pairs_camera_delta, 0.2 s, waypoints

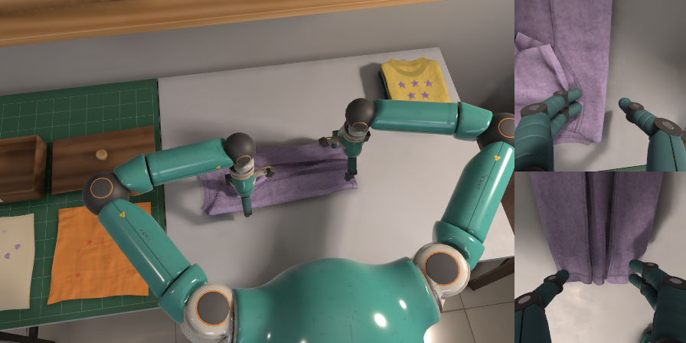R 238 -34 1226, 0 42 91, -18 -89 41, 87, tips 0 -54 146, 12 49 147, -12 50 147. L -33 79 1180, 3 56 83, 19 81 -55, 52, tips 0 35 145, 12 -34 147, -12 -34 147. Base. Camera 1140, 0 -42 -91

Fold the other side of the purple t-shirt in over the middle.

R: position x=-1 y=+3 z=+3 rotation rx=-0.9 ry=+0.4 rz=-0.1 grip=-18 thumb thumb_x=+0 thumb_y=+9 thumb_z=-1 index index_x=+0 index_y=-4 index_z=+0 middle middle_x=+0 middle_y=-4 middle_z=+0 | L: position x=+0 y=+0 z=+0 rotation rx=+0.8 ry=+0.1 rz=-0.1 grip=-1 thumb thumb_x=+0 thumb_y=+0 thumb_z=+0 index index_x=+0 index_y=+0 index_z=+0 middle middle_x=+0 middle_y=-1 middle_z=+0 | base forward=+0 left=+0 turn_left=+0.0
